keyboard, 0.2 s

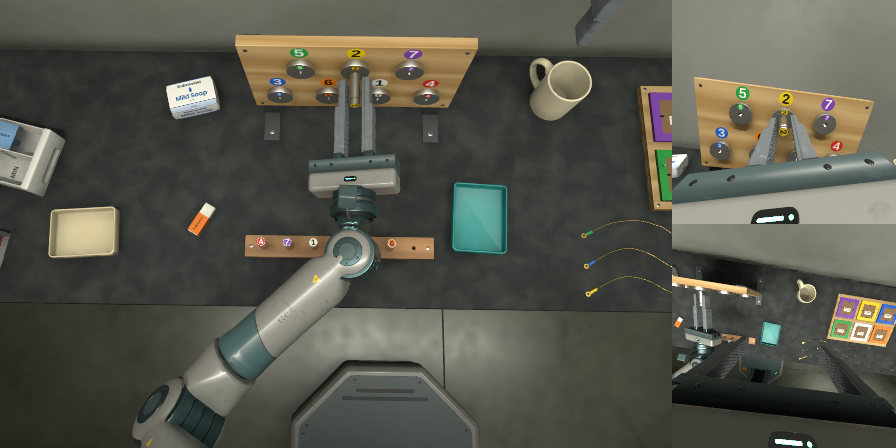R 329 471 300, 0 100 0, 100 0 -1, 128. L 28 710 355, 2 1 100, 96 -28 -2, 25. Camera 928, 0 98 20, 100 0 0

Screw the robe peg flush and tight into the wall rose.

L> a1 j8 x21
